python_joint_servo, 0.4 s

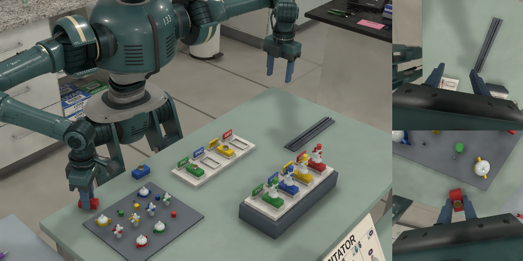R joints 85 79 -101 118 -99 77 -6, 364 -356 25, 0 -1 -100, 73 -68 1, 25. L joints 126 81 -112 124 -78 98 -36, 339 343 187, 0 -1 -100, 98 19 0, 60. Torso joints 420. Base. Camera 1382 -754 946, -67 50 -55, 59 81 1
right.servo_j([1.482, 1.375, -1.755, 2.066, -1.726, 1.344, -0.107])
right.gripper.move(0.025)
left.servo_j([2.198, 1.417, -1.954, 2.168, -1.357, 1.706, -0.632])
left.gripper.move(0.060)
torso.move(0.420)
base.move(0.000, 0.000, 0.000)

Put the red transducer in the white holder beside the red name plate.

right.servo_j([1.572, 1.221, -1.713, 2.159, -1.658, 1.456, 0.213])
right.gripper.move(0.016)
left.servo_j([2.184, 1.418, -1.943, 2.166, -1.361, 1.705, -0.634])
torso.move(0.421)
